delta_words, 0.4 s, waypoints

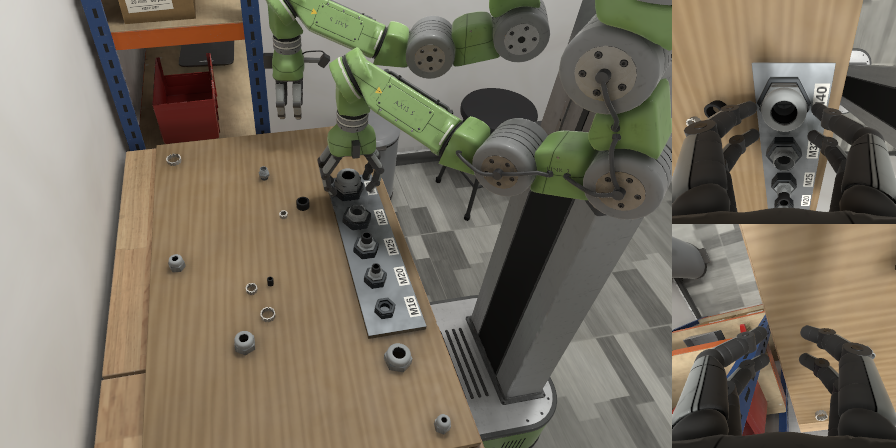R -97 735 1079, 0 100 0, 0 0 -100, 37, tips 19 -26 147, 18 27 146, -18 26 146, -18 -26 147. L 37 768 857, 0 100 0, 99 0 17, 60, tips 18 38 147, 18 -38 147, -18 -38 147, -18 38 147. Base. Camera 832, 1 72 69, 100 -1 0

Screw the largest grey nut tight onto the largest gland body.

R right 0t500500500i500500500m500500500r500500500 L right 8 down 3 away 3 ccw 30 close 21t500488500i500512500m500512500r500488500 B500500500
